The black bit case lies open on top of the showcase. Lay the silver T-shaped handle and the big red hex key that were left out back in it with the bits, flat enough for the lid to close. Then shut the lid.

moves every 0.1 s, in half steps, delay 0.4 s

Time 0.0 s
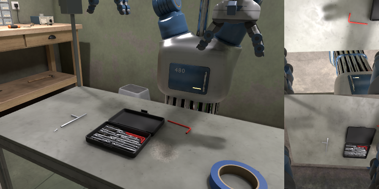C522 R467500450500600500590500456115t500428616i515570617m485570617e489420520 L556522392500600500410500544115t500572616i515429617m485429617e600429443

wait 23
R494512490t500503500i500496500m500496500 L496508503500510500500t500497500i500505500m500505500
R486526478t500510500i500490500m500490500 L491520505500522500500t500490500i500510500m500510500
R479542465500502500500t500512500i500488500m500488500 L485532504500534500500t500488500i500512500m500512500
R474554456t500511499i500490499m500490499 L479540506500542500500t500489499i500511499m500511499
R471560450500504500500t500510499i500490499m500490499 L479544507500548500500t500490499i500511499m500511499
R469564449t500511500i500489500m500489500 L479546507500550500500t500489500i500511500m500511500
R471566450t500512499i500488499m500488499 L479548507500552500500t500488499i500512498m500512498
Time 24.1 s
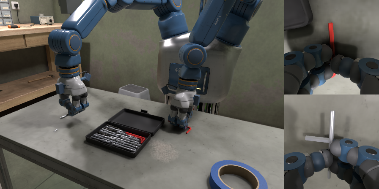C522 R443578409500600500585500448000t500490608i515507611m485507611e475490470 L532586404493599490559512580000t500510607i516492611m484492611e572465426

L500500500496500505500
L502498501
hold
hold
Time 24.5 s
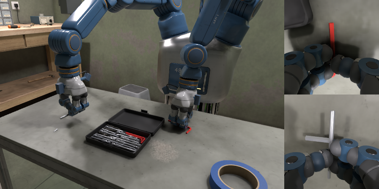C522 R443578409500600500585500448000t500490608i515507611m485507611e475490470 L532586404490599486559517579000t500510607i516492611m484492611e568463429

L500500500t500498499
hold
hold
hold
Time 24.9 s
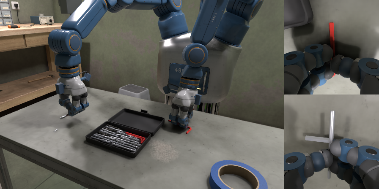C522 R443578409500600500585500448000t500490608i515507611m485507611e475490470 L532586404489598485558519579000t500510607i516493611m484493611e567462430

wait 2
L500498500
hold
L499498502i500502499m500502499
Lt500498499
Lt500497498i500503498m500503498
hold
Lt500496497i500504497m500504497
L500498500
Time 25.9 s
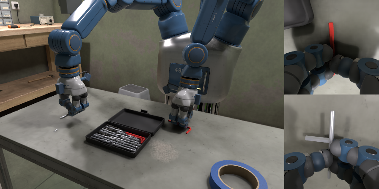C522 R443578409500600500585500448000t500490608i515507611m485507611e475490470 L532585405489598485558519579000t500509607i516493611m484493611e566462430

hold
L500498500
L500496500
hold
L502496501
L502494501
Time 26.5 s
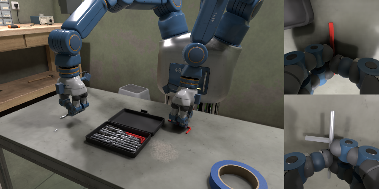C522 R443578409500600500585500448000t500490608i515507611m485507611e475490470 L532585404489598485558519579000t500509607i516493611m484493611e567462430

hold
hold
hold
L499494502
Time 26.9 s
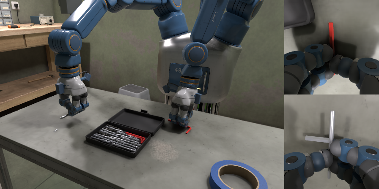C522 R443578409500600500585500448000t500490608i515507611m485507611e475490470 L532585404489598485558519579000t500509607i516493611m484493611e567461430

L499486502
L500480500
L502476501
L502476501
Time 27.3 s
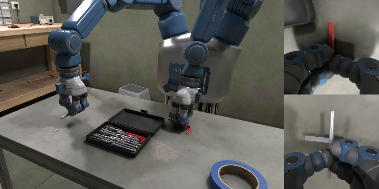C522 R443578409500600500585500448000t500490608i515507611m485507611e475490470 L532584404489598485558519579000t500509606i516493611m484493612e567461430

L502482501
L500490500
L500496500
hold
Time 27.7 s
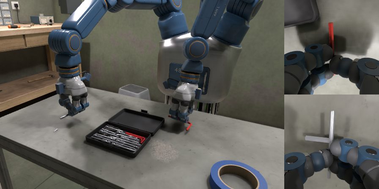C522 R443578409500600500585500448000t500490608i515507611m485507611e475490470 L532580404489598485558519579000t500509606i516492611m484493612e570457431

hold
R499494502499510502500 L487492496500498500500
R499490502499522502500 L470484488501496498500
R497486501500532500500 L452482479503494499500i500505496m500505496
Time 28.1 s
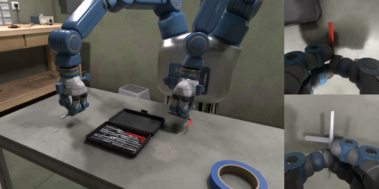C522 R443578409500600500585500448000t500490608i515507611m485507611e475490470 L532578404489598485558519579000t500509606i516492611m484493612e571456431

R496484503498542499500 L437484474503494499500
R496486503497548501500 L428490470503492499500
R496488505497550501500 L422494469503490499500
R496494503497550501500 L421496466504490497500
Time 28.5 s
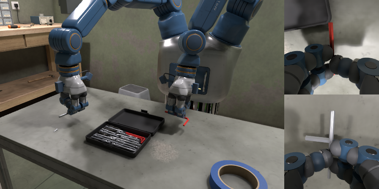C522 R442576409500600500577500436000t500490608i515507611m485507611e475488470 L526575402490598485556518581000t500509606i516492611m484493612e572458429

R497496501497550501500 L421500466503492499500
R496500503498550499500 L421504466501492498500
R496500503496550498500 L423508467501492498500
R499500502496550498500 L435512473500494500500
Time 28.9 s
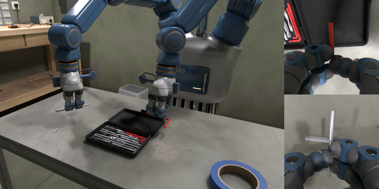C522 R441574409498600498547499412000t500490608i515507611m485507611e475483471 L509574394492599488551514585000t500509606i516492611m484493612e566470428

R502498501496550500500 L455516478500496500500
R502496501496550500500 L476516486
R500496500496550498500 L491518491
R502500501496546498500 L498518495
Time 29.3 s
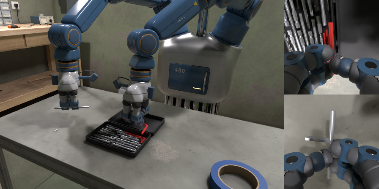C522 R441574410498600496510496401000t500490608i515507611m485507611e476482470 L493576388495599489546512588000t500509606i516492611m484493612e554488432

R502500501498542499500 L499520497
R500498500498534499500 L499514497
R500498500498524499500 L500510500
R499500502498514499500
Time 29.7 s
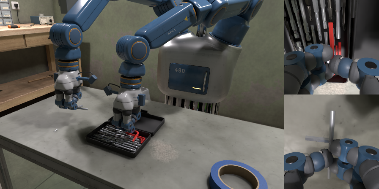C522 R441574410497600494472493404000t500490608i515507611m485507611e477480470 L489580386495599490546512588000t500509606i516492611m484493612e550500435

hold
hold
hold
L500498500t500498498i500502498m500503498
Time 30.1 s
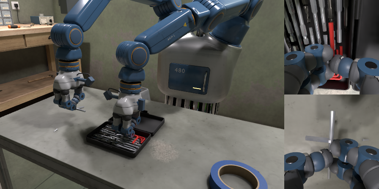C522 R441574410496600493454492412000t500490608i515507611m485507611e478479469 L489583386495599489546512588000t500509607i516493611m484493611e550503436

L500496500t500501500i500501500m500501500
L500494500i500499500m500499500
L500492500t500502500i500498501m500498501
L500492500t500504500i500495498m500494498
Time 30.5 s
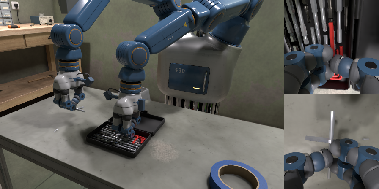C522 R441574410496600493453492412000t500490608i515507611m485507611e478479469 L489583386495599489546512588000t500509607i516493611m484493611e550503436

L500492500t500508500i500491498m500491498
L502484501t500507501
L504476502t500503501i500496500m500496500
L516468499t500506501i500493500m500493500
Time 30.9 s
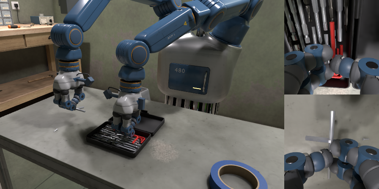C522 R441574410496600493454492412000t500490608i515507611m485507611e478479469 L489581385495599489546512588000t500511607i516491611m484491611e550501436

R503496499 L535464497499500502500t500511500i500489500m500489500
R513490491 L560462491497500501500t500516500i500484500m500485500e561414461
R526484479497500501500 L582466491497500501500t500516500i500484500m500484500e569412462
R542484465496500503500 L591470491496500503500e572416470
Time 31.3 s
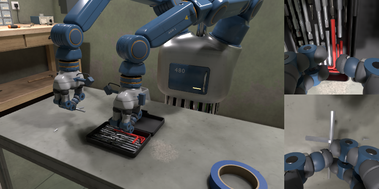C522 R441574410497600493454492412000t500490608i515507611m485507611e478479469 L491577385495599489546512588010t500517608i516485609m484485609e552494433

R556486454496500503500 L593476492
R564492446494500504500 L596482491497500501500
R565494443494500504500 L594482490497500501500
R567498444495500502500 L594482490497500501500
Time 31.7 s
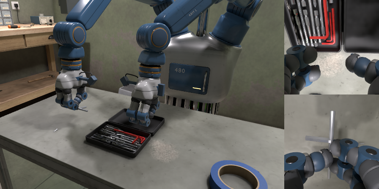C522 R446572405496600492454491412000t500490608i515507611m485507611e481478467 L507569383493599486545516588041t500533608i516469609m484470609e566474426

R567502444494500504500 L591484491497500501500
R567508444494500504500 L587488491497500501500
R564512446495500502500 L580488490
R552520456495500502500 L566490492497500501500
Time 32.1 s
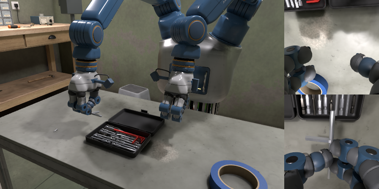C522 R461571392494599488454486412000t500490608i515507611m485507611e490479461 L528565381492598484545519587047t500536608i516466609m484466609e581462423

R537524469t500505495m500498499 L545494495
R517524484 L522496500
R503524493
R499526497
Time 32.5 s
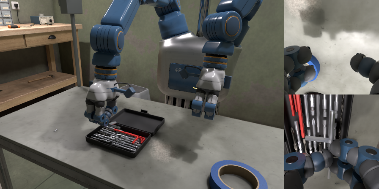C522 R474574381491598484454482413000t500490608i515507611m485507611e500487456 L546563378490598481545521587047t500536608i516466609m484466609e593455424

R498526499
R498520499 L500500500
R498514499
hold
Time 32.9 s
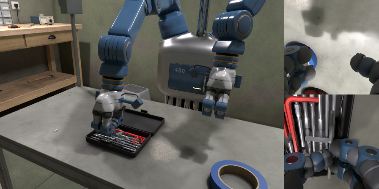C522 R477580378491598484454481413000t500490607i515507611m485507611e502496455 L548562378490598481545521587047t500536608i516466609m484466609e594454424

hold
hold
hold
hold
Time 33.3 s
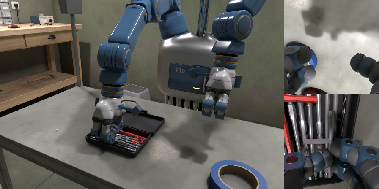C522 R476583378491598484454482413000t500490607i515507611m485508612e502501456 L548562378490598481545521587047t500536608i516466609m484466609e594454424

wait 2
Rt500505496m500496497
Rt500504497i500497499m500497498
Rt500502499i500499499m500499499
R500496500t500499500i500501500m500501500
R500494500i500501500m500501501
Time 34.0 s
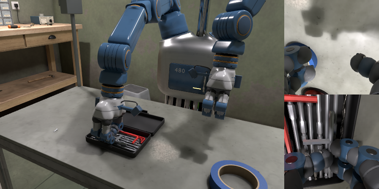C522 R476583378491598484454481413000t500490607i515507611m485508612e502501456 L548562378490598481545521587047t500536608i516466609m484466609e594454424

R502494501t500498499i500502500m500502501
R502494501t500495500i500506499m500506499
R500494500t500493500i500508498m500509498
R499488502m500507497
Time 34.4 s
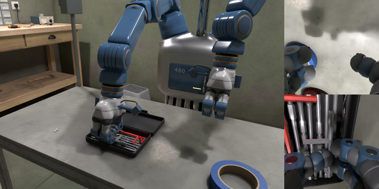C522 R476583378491598484454481413000t500490608i515508612m485508612e502500456 L548562378491598481545521587047t500536608i516466609m484466609e594454424

R501478503t500499500i500503499m500502498
R505468507494498504500t500495501i500506500m500506500
R512462517487498505500t500490501i500511500m500510500
R519462529481496506500t500485500i500515500m500516500
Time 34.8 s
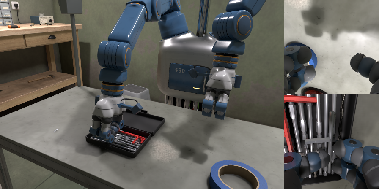C522 R476581378491598484454481413007t500484607i515514610m485514610e502498455 L548563378491598481545521587047t500536608i516466609m484466609e594454424

R526470542479496507500t500482501i500519501m500519501
R529474550476496508500t500483503i500517503m500518503
R536478559471496510500
R544484570464494514500m500507502
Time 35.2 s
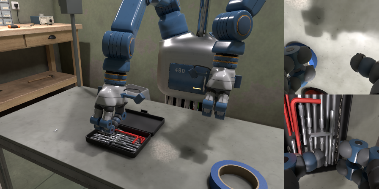C522 R479573381488596474457472414023t500476608i515522609m485522609e502477457 L548562378491598481545521587047t500536608i516466609m484466609e594454424

R548488575464494516500i500504501
R549490577464494516500
R547496576461494517500
R546500575461496517500
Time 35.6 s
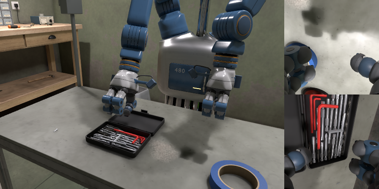C522 R487569394482586452464449422055t500460611i515537612m485538612e513458460 L548562378491598481545521587047t500536608i516466609m484466609e594454424

R543508572463496517500
R539514566467496517500
R531520551473498514500
R521524535480498510500
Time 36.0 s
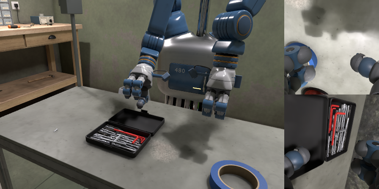C522 R497567411475566429474425440057t500459611i515539612m485539612e532457459 L548562378491598481545521587047t500536608i516466609m484466609e594454424

R511520519488498506500
R504508506495500502500
hold
R502502501
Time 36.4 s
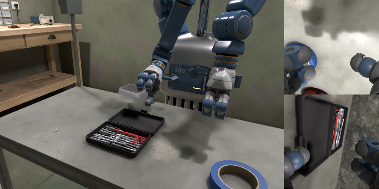C522 R504570422470546416484411457058t500459611i515539612m485539612e542472455 L548562378490598481545521587047t500536608i516466609m484466609e594454424

hold
R499512497
R496524494
R495526493
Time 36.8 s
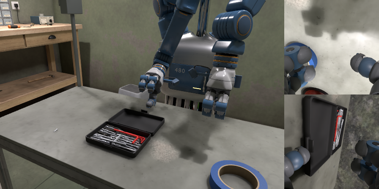C522 R505571423470544415485410459058t500459611i515539612m485539612e543475454 L548562378490598481545521587047t500536608i516466609m484466609e594454424

R494520490
R494512490
R493512488
R492510485
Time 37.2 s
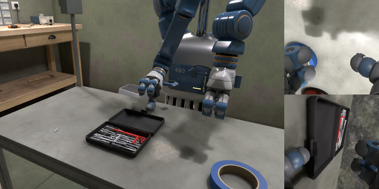C522 R504576421470544415485410459057t500459611i515539612m485539612e542479453 L548562378490598481545521587047t500536608i516466609m484466609e594454424

R494508486
R494504488
R495498491
R496488494
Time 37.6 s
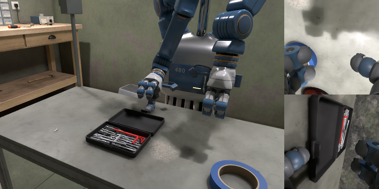C522 R503576420470546417484411456058t500459611i515539612m485539612e541477453 L548562378490598481545521587047t500536608i516466609m484466609e594454424

R497478496
R499466497
R498456495
R494448488500500500500e504448515
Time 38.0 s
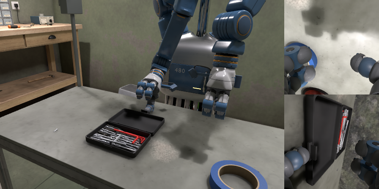C522 R502575418470545416484411457058t500459611i515539612m485539612e540477453 L548563378491598481545521587047t500536608i516466609m484466609e594454424

R491442482503500499500e501436521
R485436471505498498500e490428526
R481436462508500497500
R473440449510500498500
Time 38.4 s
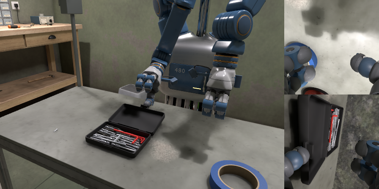C522 R502566417470545416485411458058t500459611i515539612m485539612e541468456 L548562378491598481545521587047t500536608i516466609m484466609e594454424

R470446439511500496500t500501500
R465458430513500495500
R461468424513500495500
R461484421511500496500
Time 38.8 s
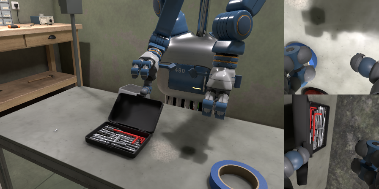C522 R497552408471550418484413453058t500459611i515539612m485539612e537452462 L548562378490598481545521587047t500536608i516466609m484466609e594454424

R461496421508500497500
R461510425508500497500
R463522429508500497500t500498501i500502501m500502501
R468532438508500497500m500502502
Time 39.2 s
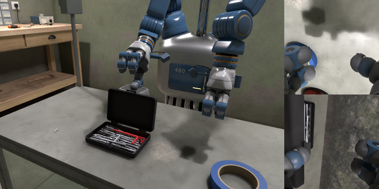C522 R489545391473558423481419445058t500459611i515539612m485539612e528447465 L548562378490598481545521587047t500536608i516466609m484466609e594454424

R475536450m500502501
R481540462501500498500t500495504i500505504m500505504
R487544472t500495503
R491548482m500504502
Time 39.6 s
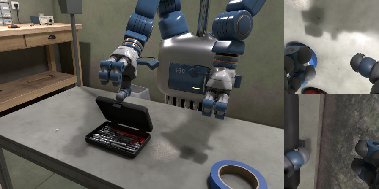C522 R480550375474564427479423440060t500458612i515541613m485540613e518456460 L548562378490598481545521587047t500536608i516466609m484466609e594454424

R498548490i500501501
R500540496
R500532500
R499526502
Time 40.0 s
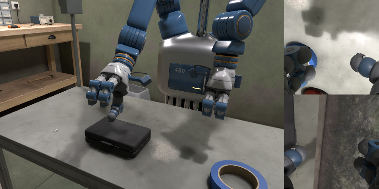C522 R477559368475564428478424439069t500454615i515545617m485545617e513468456 L548562378490598481545521587047t500536608i516466609m484466609e594454424

R499522502
R501522503
R502524501
R500524500t500495501
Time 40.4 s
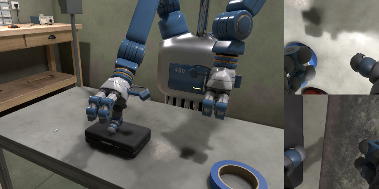C522 R477567368475564428478423440069t500454615i515546617m485546616e513475454 L548562378490598481545521587047t500536608i516466609m484466609e594454424

R499524497500500500500t500492502
R499522497t500489502
Rt500487502
Rt500485502
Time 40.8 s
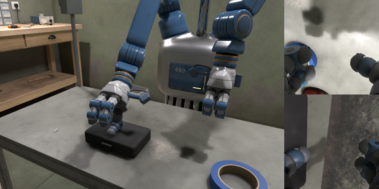C522 R477569368475565428478424439063t500460614i515546617m485546616e513477454 L549562379490598481545521587047t500536608i516466609m484466609e594454424

Rt500484501
Rt500483501
R498512499t500482500
R498500499t500481500
R500482500t500481499
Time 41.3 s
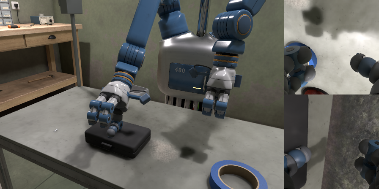C522 R477569368475565428479424439063t500460615i515546617m485546616e513477454 L549562379490598481545521587047t500536608i516466609m484466609e594454424

R499464502t500483499
R501450507
R501442516t500504500e511446514
R504446538t500511501
